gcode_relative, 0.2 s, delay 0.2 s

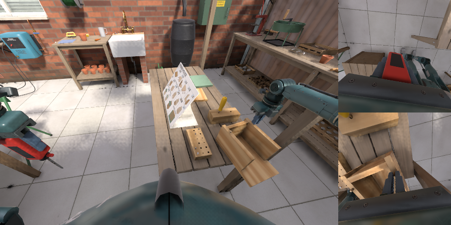R 533 -449 163, 0 1 -100, 16 -99 -1, 6. L 295 398 321, 0 -1 -100, 1 -100 1, 42. Base. Head 0 44. Camera 110 2 635, 72 0 -69, 0 -100 0

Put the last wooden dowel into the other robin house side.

T1 G91 G1 X0.4 Y0.1 Z3.1 A0.0 B0.0 C0.0 S0.0
T2 G91 G1 X0.0 Y0.0 Z0.0 A0.0 B0.0 C0.0 S31.8
